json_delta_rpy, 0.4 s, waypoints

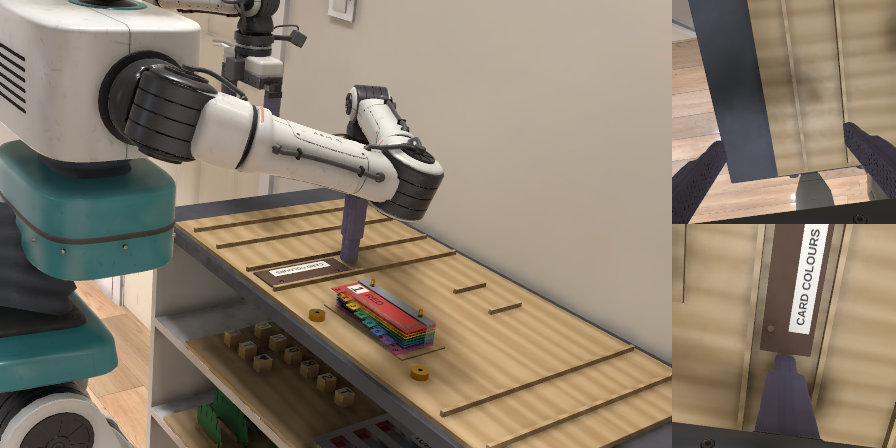R 479 -66 828, 0 0 -100, 0 100 0, 0. L 410 179 953, 0 0 -100, 0 -100 0, 128. Base. Camera -401 -1131 1399, 58 73 -35, 80 -58 11

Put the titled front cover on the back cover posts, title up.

{"right": {"position": {"x": 1.2, "y": -0.2, "z": -5.9}, "rotation": {"roll": 0.1, "pitch": -0.3, "yaw": 0.1}}, "left": {"position": {"x": -0.4, "y": -0.4, "z": 0.1}}}
